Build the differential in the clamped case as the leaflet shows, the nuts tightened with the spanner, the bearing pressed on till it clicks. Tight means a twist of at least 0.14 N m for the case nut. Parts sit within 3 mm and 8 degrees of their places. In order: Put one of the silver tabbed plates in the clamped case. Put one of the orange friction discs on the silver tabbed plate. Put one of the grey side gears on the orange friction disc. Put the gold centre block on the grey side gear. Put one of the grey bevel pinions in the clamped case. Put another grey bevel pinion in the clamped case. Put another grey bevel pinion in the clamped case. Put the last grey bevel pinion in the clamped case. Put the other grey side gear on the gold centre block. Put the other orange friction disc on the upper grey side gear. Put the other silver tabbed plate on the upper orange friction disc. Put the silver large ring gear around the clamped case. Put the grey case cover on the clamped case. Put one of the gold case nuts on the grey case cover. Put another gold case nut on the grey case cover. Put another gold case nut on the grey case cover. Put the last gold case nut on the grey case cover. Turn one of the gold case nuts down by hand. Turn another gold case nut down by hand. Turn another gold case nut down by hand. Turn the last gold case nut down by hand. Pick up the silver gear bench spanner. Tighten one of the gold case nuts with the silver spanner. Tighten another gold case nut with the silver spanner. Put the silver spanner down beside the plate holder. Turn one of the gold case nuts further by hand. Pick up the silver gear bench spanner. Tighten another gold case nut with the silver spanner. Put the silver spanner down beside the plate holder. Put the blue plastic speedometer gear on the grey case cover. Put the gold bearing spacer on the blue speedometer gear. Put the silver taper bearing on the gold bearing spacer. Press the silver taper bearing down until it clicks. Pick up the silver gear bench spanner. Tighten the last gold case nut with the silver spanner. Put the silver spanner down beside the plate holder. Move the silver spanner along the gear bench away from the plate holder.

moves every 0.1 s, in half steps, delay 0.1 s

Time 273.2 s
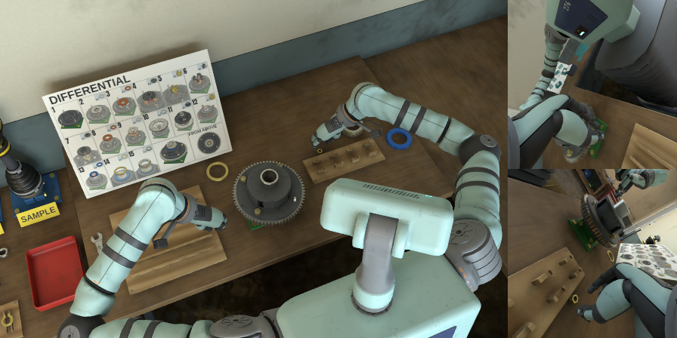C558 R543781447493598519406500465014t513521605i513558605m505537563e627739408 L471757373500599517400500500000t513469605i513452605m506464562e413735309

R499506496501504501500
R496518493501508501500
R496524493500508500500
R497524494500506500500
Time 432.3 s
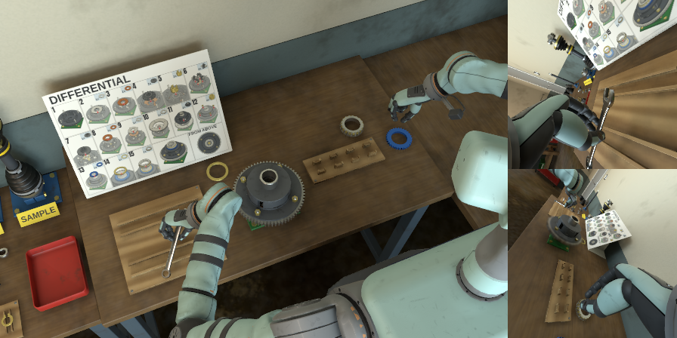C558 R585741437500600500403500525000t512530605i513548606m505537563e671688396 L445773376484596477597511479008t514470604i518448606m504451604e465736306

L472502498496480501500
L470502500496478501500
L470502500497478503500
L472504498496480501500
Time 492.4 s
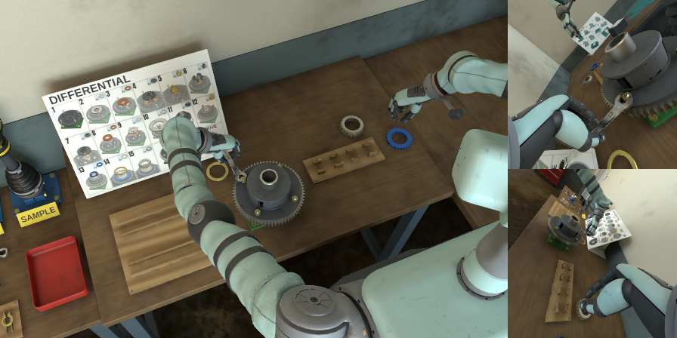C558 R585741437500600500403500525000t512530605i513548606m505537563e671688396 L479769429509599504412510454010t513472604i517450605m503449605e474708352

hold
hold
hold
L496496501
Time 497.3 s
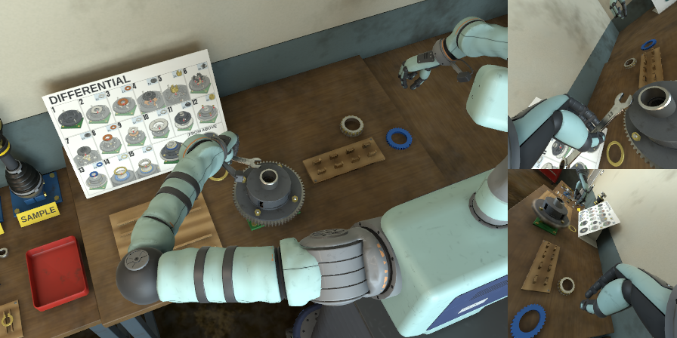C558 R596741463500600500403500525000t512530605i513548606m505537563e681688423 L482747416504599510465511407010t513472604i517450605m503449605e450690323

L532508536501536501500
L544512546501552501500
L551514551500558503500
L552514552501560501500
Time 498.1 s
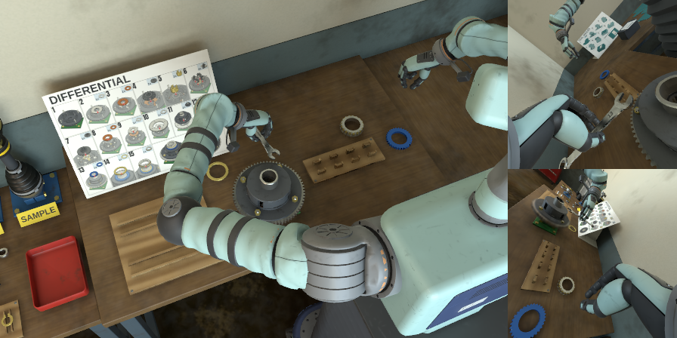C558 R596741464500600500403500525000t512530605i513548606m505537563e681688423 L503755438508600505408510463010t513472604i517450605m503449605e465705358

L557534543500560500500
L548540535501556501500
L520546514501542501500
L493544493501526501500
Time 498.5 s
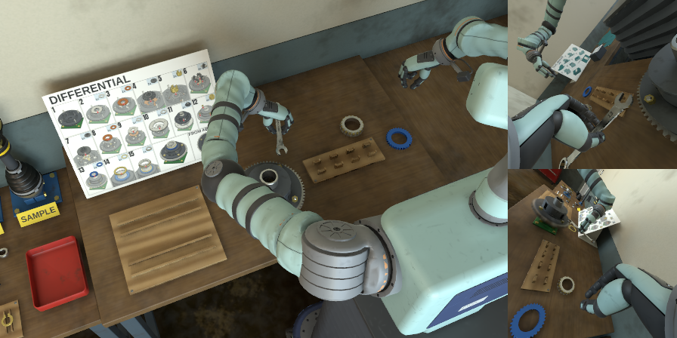C558 R596741464500600500403500525000t512530605i513548606m505537563e682688423 L512764446510599501401510503010t513472604i517450605m503449605e484708377

L487528482501512501500
L492510483501504501500
hold
hold
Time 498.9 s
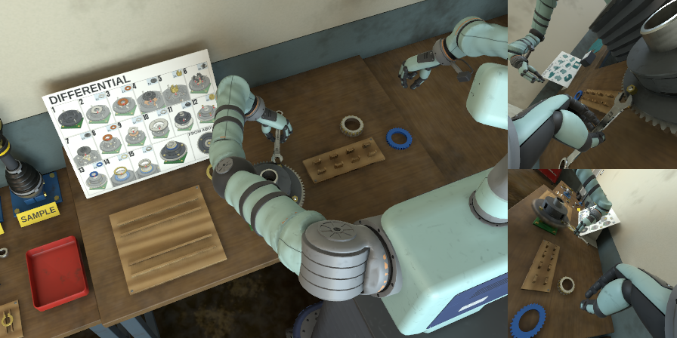C558 R596741463500600500403500525000t512530605i513548606m505537563e682688423 L511769443510599501401510509010t513472604i517450605m503449605e485710377

hold
hold
hold
hold
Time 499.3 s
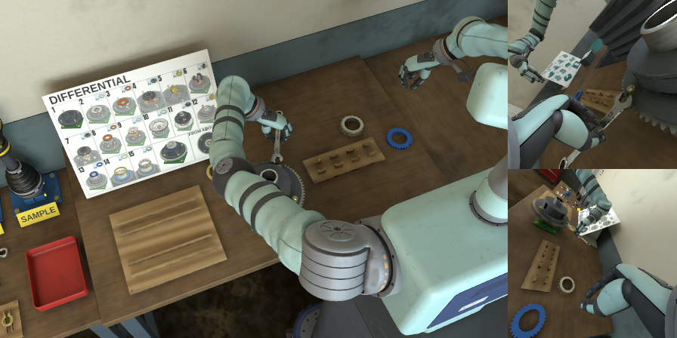C558 R596741464500600500403500525000t512530605i513548606m505537563e682688423 L511769443510600501401510509010t513472604i517450605m503449605e485710377

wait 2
L497496497500496500500
L495496497500492500500
L492498497500490500500
L490498495500490500500
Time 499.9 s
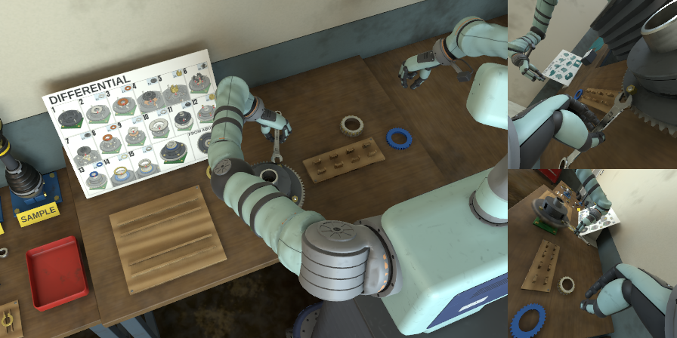C558 R596741464500600500403500525000t512530605i513548606m505537563e682688423 L510769443510600501401510505010t513472604i517450605m503449605e483710376

L490496495500490500500
L492496497500488500500
L492498497499488499500
L492498497499490499500
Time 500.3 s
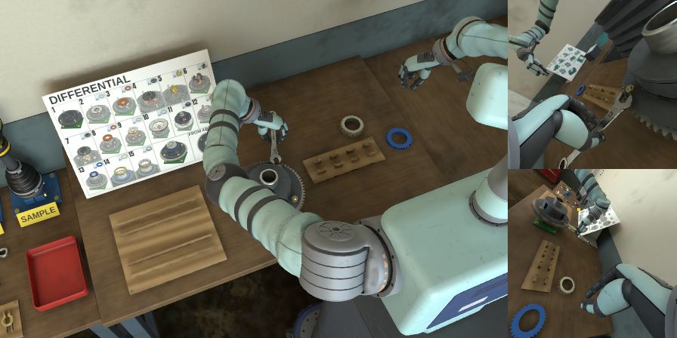C558 R596741464500600500403500525000t512530605i513548606m505537563e682688423 L508769443509600502401510496010t513472604i517450605m503449605e481711374

L492496497500490500500
L490496495500488500500
L492496494500488500500
L492496494500490500500
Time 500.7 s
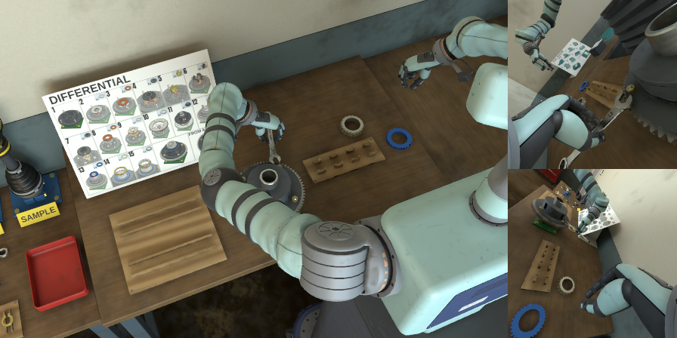C558 R596741464500600500403500525000t512530605i513548606m505537563e682688423 L506769443510600502401510488010t513472604i517450605m503449605e478711371

L493496495500490500500
L493498495500488500500
L493498493500490500500
L495496491500492500500
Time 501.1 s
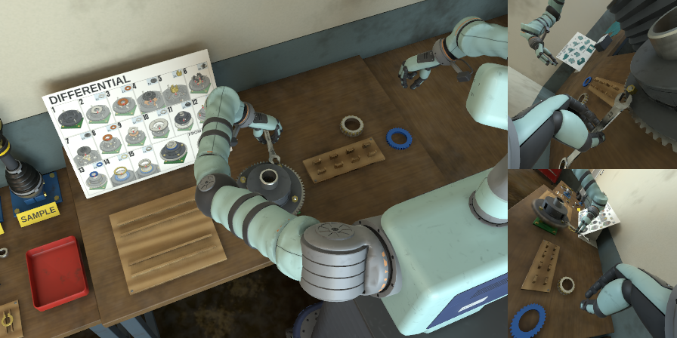C558 R596741464500600500403500525000t512530605i513548606m505537563e682688423 L505769442509600502403510480010t513472604i517450605m503449605e476712368

L499498490
L503498489
L505498488
L506496489
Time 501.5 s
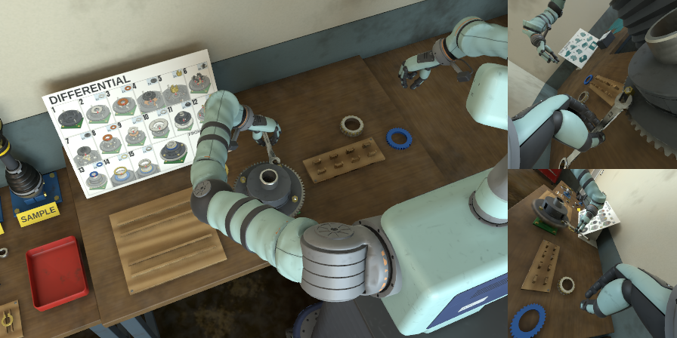C558 R596741464500600500403500525000t512530605i513548606m505537563e682688423 L505769441509600503403509477010t513472604i517450605m503449605e474712366

L505496490
L503496492
Le496494498
hold
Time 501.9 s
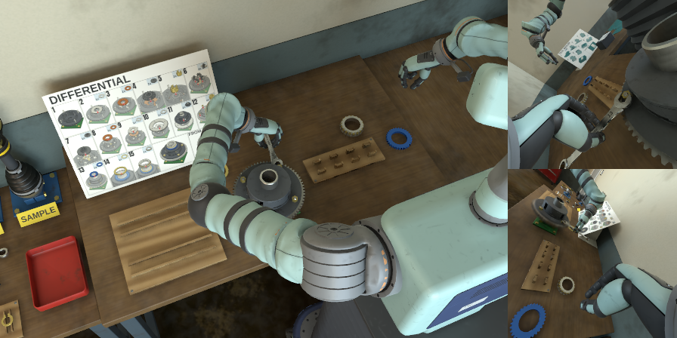C558 R596741464500600500403500525000t512530605i513548606m505537563e682688423 L506769439509600503403510477010t513472604i517450605m503449605e473712365

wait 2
L500496497
L502496496
L502498493
L503498492
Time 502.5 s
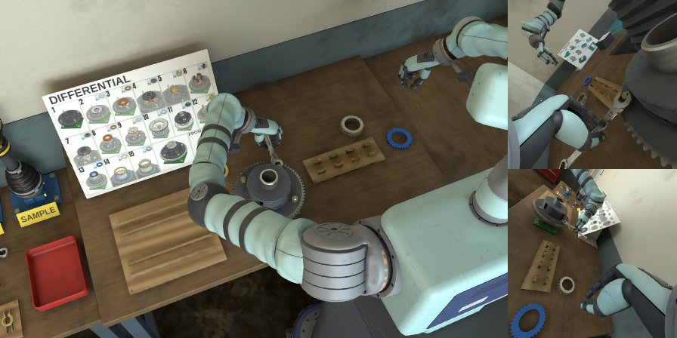C558 R596741464500600500403500525000t512530605i513548606m505537563e682688423 L506769439509600502403510477010t513472604i517450605m503449605e473712364

L505498490
hold
Lt500494498m500503498
hold
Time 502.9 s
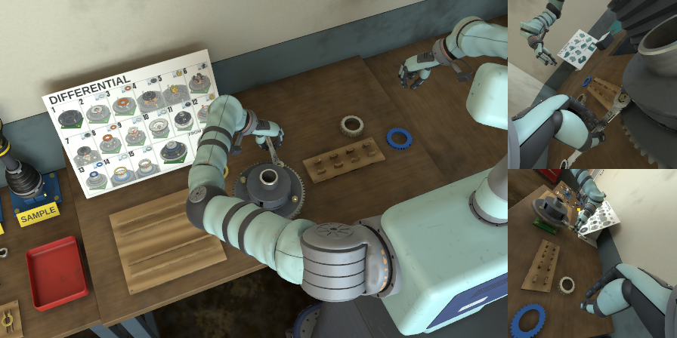C558 R596741464500600500403500525000t512530605i513548606m505537563e682688423 L506769438509600503403509477010t513472604i517450605m503449605e472713363

hold
L510496499500512500500
L518496502500526500500
L518496502501530501500
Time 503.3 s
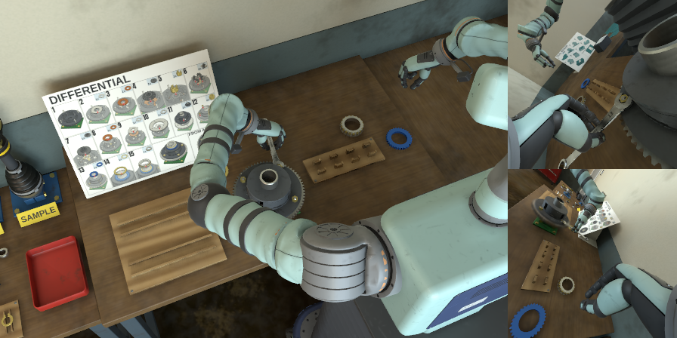C558 R596741463500600500403500525000t512530605i513548606m505537563e682688423 L508769438510600501401510486010t513473604i517450605m503450604e475712367

L520496501501532501500
L518496500500532500500
L520496498500532500500
L520496498500532500500
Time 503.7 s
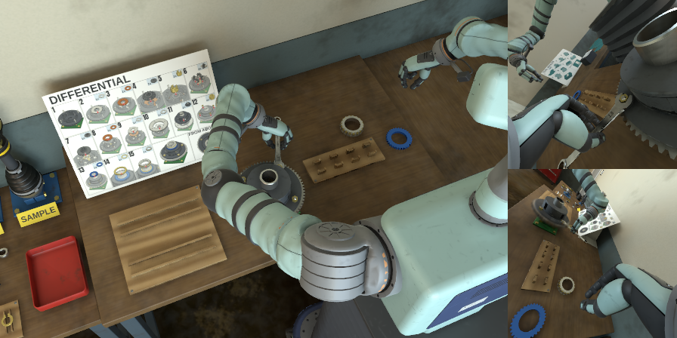C558 R596741464500600500403500525000t512530605i513548606m505537563e681688423 L512769439509600500401509510010t513473604i517450605m503450604e481711374

L519496497500530500500
L519494494500530500500
L519496494500532500500t499492498m500501500
L519496494500532500500
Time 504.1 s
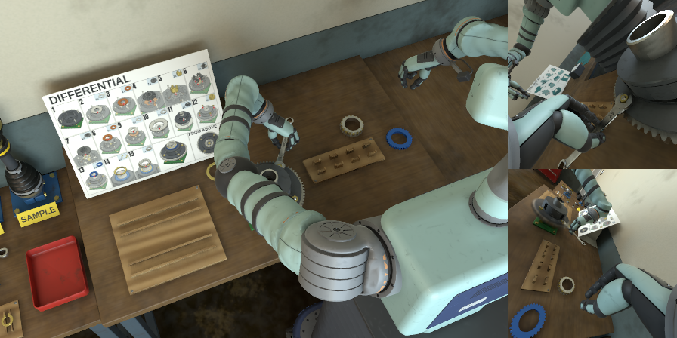C558 R596741464500600500403500525000t512530605i513548606m505537563e682688423 L516769438509600497406510533010t513473604i517451605m503450604e489710380

L519496491500532500500
L519496491500532500500
L519496488500532500500
L519494488501532501500
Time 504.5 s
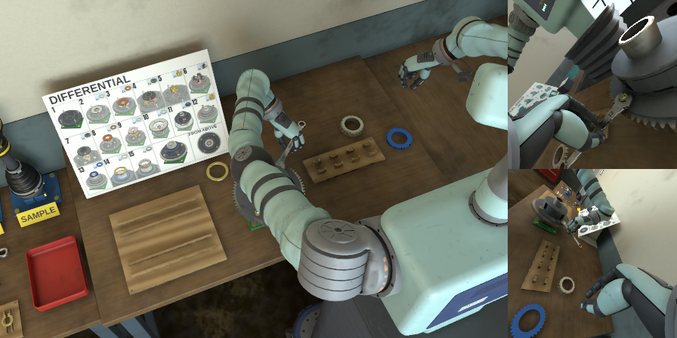C558 R596741464500600500403500525000t512530605i513548606m505537563e682688423 L520770436509599495417510555010t513473604i517451605m503450604e496709384

L516496488501530501500
L510496491500518500500
hold
hold
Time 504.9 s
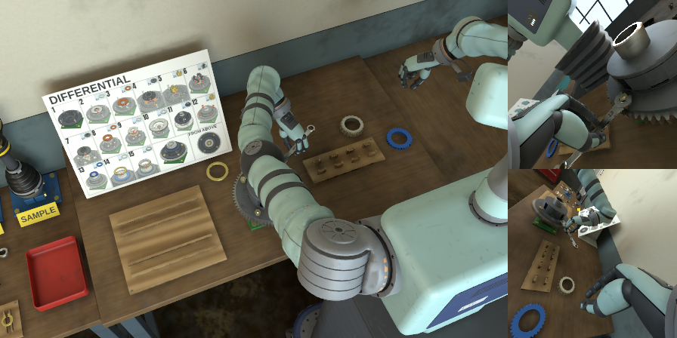C558 R596741464500600500403500525000t512530605i513548606m505537563e682688423 L521769435507600494425510566010t513473604i517451605m503450604e499708386

hold
L508496491500512500500
L511496488500522500500
L508496491500516500500
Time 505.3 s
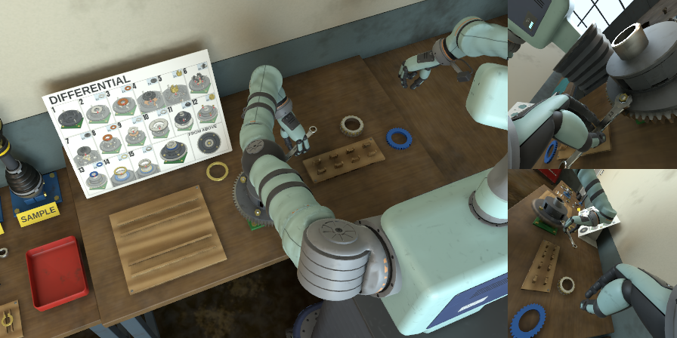C558 R596741464500600500403500525000t512530605i513548606m505537563e682688423 L522770434507600493431510572010t513473604i517451605m503450604e501708387

hold
hold
hold
L499496496501496499500
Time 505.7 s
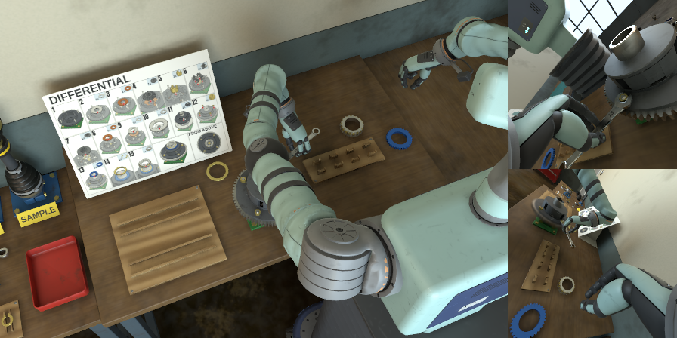C558 R596741464500600500403500525000t512530605i513548606m505537563e682688423 L523769434507600493433510573010t513473604i517451605m503450604e502708387

L497496497501492499500
L497496500500490500500
L496496501500490500500
hold
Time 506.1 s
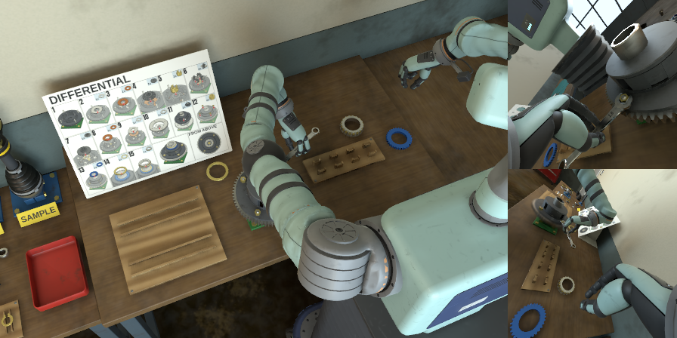C558 R596741464500600500403500525000t512530605i513548606m505537563e682688423 L522769435508600494428510569010t512473604i517450605m503450605e500708386

hold
hold
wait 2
L497496494
hold
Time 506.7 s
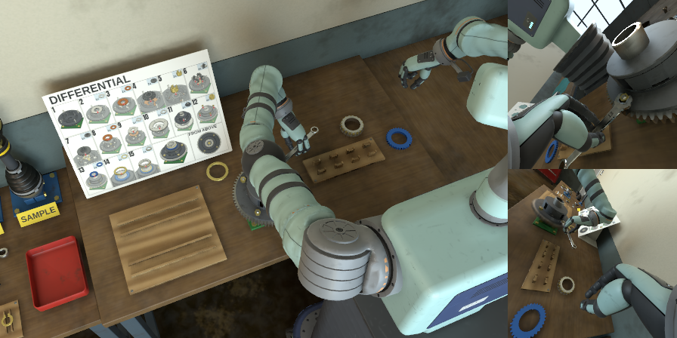C558 R596741464500600500403500525000t512530605i513548606m505537563e682688423 L522769435508600494427510568010t512472604i517450605m503450605e500708386

hold
hold
L497496494
L499496493500502500500
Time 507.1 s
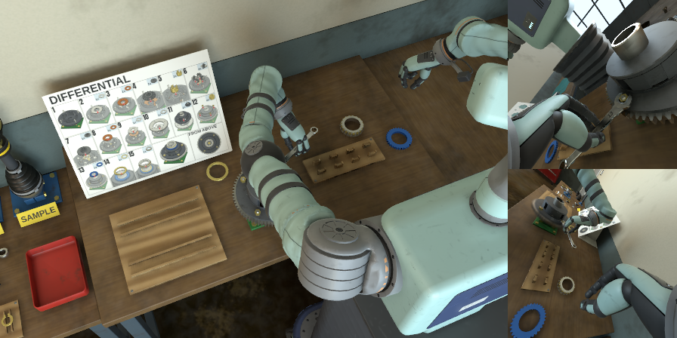C558 R596741464500600500403500525000t512530605i513548606m505537563e682688423 L522769435508600494427510568010t512472604i517450605m503450605e499708386

L503496492500510500500
L508494488500518500500
L509494486500520500500
L508496488500520500500
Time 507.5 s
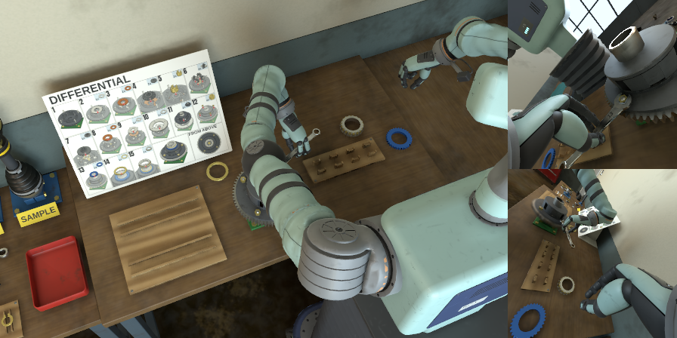C558 R596741464500600500403500525000t512530605i513548606m505537563e682688423 L523769433507600493435510576010t512473604i517451605m503450604e501708386

L508496488500518500500
L506496486500516500500
L506496489500510500500
hold
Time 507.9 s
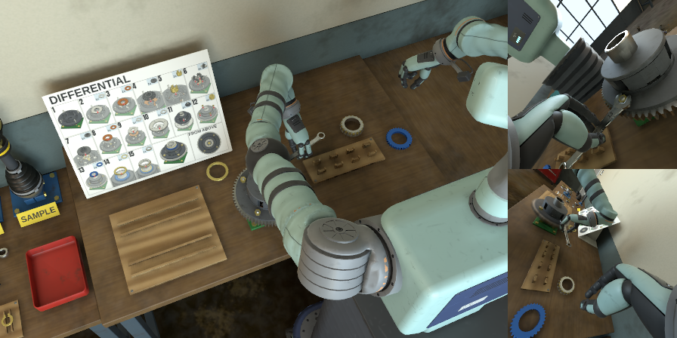C558 R596741464500600500403500525000t512530605i513548606m505537563e682688423 L524769432506600492444510582010t512473604i517451605m503450604e502708387

L500496494m500500501
Lt501491498
hold
L497496497500496500500
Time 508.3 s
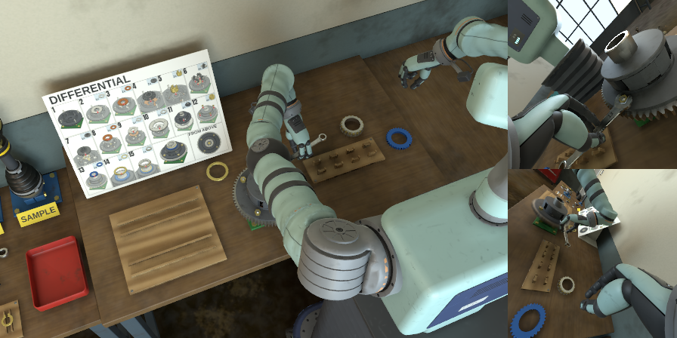C558 R596741464500600500403500525000t512530605i513548606m505537563e682688423 L524769432506600492444510582010t512473604i517450605m503450606e502708387

L496496498500492500500e497492503
L496496498500490500500e496494501
L496496501501490499500e500498500
Lm500502499
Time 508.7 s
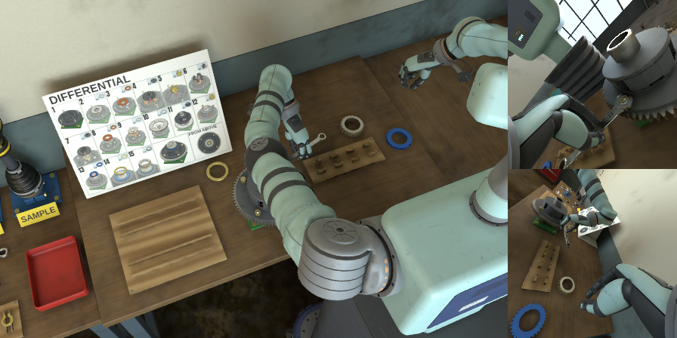C558 R596741464500600500403500525000t512530605i513548606m505537563e682688423 L524769433507600493439510578010t512472604i517450605m503449606e501708387

L499496499500498500500
L501496499
L501496501500498500500
hold
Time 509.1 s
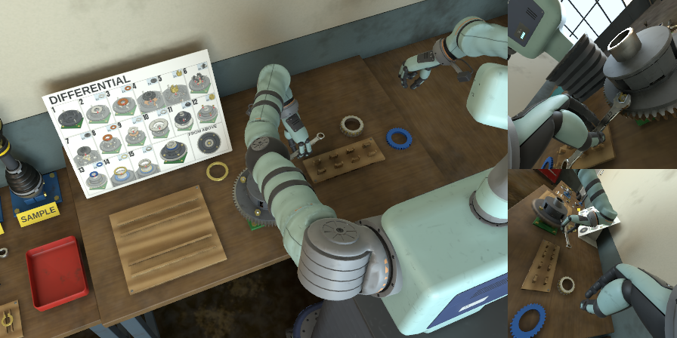C558 R596741464500600500403500525000t512530605i513548606m505537563e682688423 L524769433507600493438510577010t512472604i517450605m503449606e503707388

L500496497
hold
hold
L504496502
L507496507
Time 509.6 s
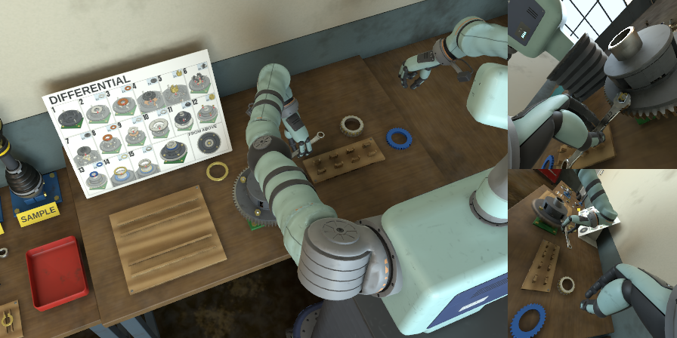C558 R596741464500600500403500525000t512530605i513548606m505537563e682688423 L524769434507599493437510577010t512472604i517450605m503449606e504707388

L509492510
L509488510501498501500
L505484509501494501500
L498480504500490500500
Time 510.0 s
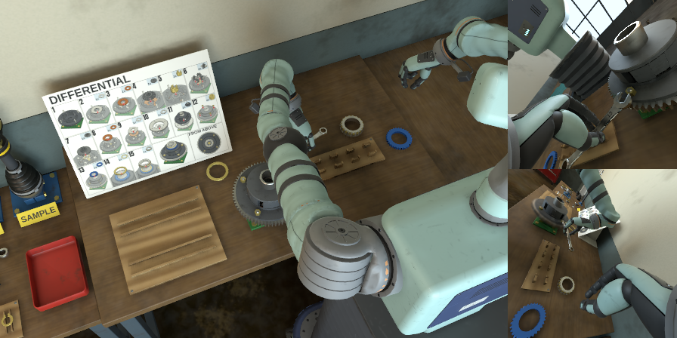C558 R596741464500600500403500525000t512530605i513548606m505537563e682688423 L526768437507600493436510576010t512472604i517450605m503449606e512704392

L496484498
hold
hold
hold
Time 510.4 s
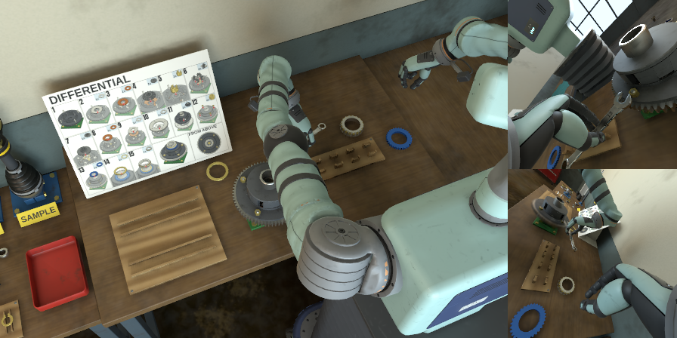C558 R596741464500600500403500525000t512530605i513548606m505537563e682688423 L525766438507600493433510574010t512472604i517450605m503449606e511703392

hold
hold
hold
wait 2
L496488496501492499500
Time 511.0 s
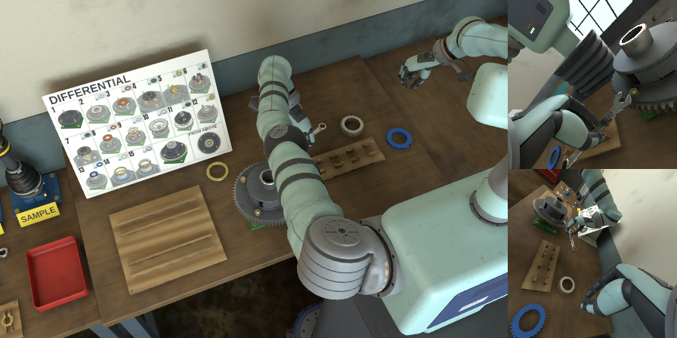C558 R596741464500600500403500525000t512530605i513548606m505537563e682688423 L526766438507600493434510574010t512472604i517450605m503449606e511703392

L492480500503486497500
L486476499504480496500
L483472502504476496500
L483472502504476496500e456508481
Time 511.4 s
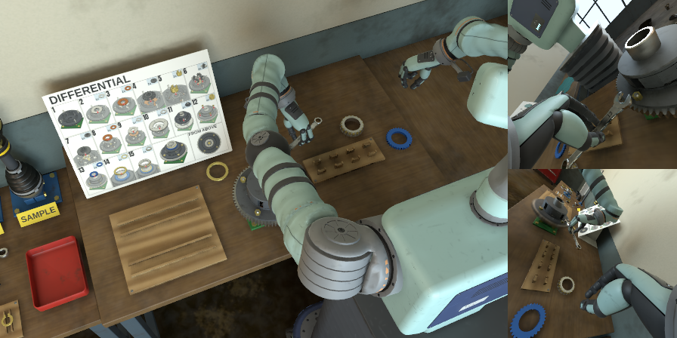C558 R596741464500600500403500525000t512530605i513548606m505537563e682688423 L523762439510599497424509564010t512472604i517450605m503449606e499704388

L484474503504474496500
L484478501503472497500
L486482499501470499500
L486486499501468499500
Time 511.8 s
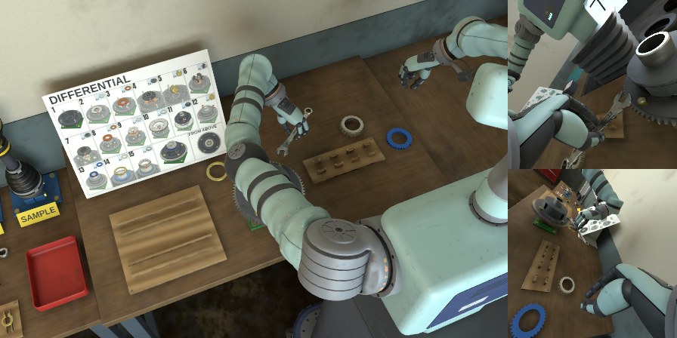C558 R596741464500600500403500525000t512530605i513548606m505537563e682688423 L520758440511599501412509547010t512472604i517450605m503449606e489706382

L486488496500468500500t501493498m500503498
L486486496500468500500
L487486498500468497500
L487488498500468497500
